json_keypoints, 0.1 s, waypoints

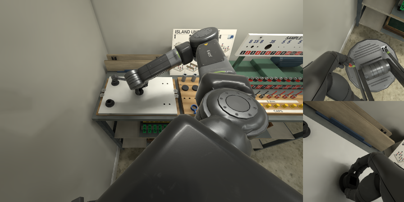R 423 -339 878, 3 1 -100, 56 -83 1, 30, tips 14 24 124, 24 68 126, 6 68 125, -10 43 56, -22 42 51. L 101 145 789, -61 -35 -71, -75 -2 66, 96, tips 15 12 123, 21 -106 124, 4 -106 125, -13 -107 122, -28 -104 102. Base. Head -46 54. Camera 47 -53 1417, 40 -42 -81, -72 -69 1
{"right": {"points": [419.5, -340.1, 997.8, 409.1, -319.0, 877.5, 436.9, -359.9, 878.1], "thumb": [14.2, 23.5, 124.4], "index": [24.2, 68.0, 125.6], "middle": [5.7, 68.1, 124.8], "ring": [-10.4, 42.8, 55.7], "little": [-21.9, 41.6, 50.6]}, "left": {"points": [174.0, 187.8, 874.4, 57.3, 143.8, 827.2, 144.8, 146.6, 751.1], "thumb": [15.0, 12.0, 123.1], "index": [21.1, -105.7, 124.2], "middle": [4.0, -106.2, 125.3], "ring": [-12.5, -106.9, 121.5], "little": [-28.1, -104.4, 102.2]}, "base": [0.0, 0.0, 0.000], "head": [-0.803, 0.942]}

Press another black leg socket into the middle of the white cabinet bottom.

{"right": {"points": [421.8, -339.4, 980.3, 412.3, -325.1, 860.3, 431.4, -353.9, 860.3], "thumb": [16.7, 52.7, 115.4], "index": [21.8, 52.7, 121.6], "middle": [5.5, 54.5, 119.9], "ring": [-10.6, 43.1, 55.3], "little": [-21.1, 40.8, 51.1]}, "left": {"points": [172.6, 187.9, 874.9, 56.2, 144.0, 827.1, 144.2, 146.1, 751.5]}, "base": [-0.2, -0.1, 0.000], "head": [-0.801, 0.939]}
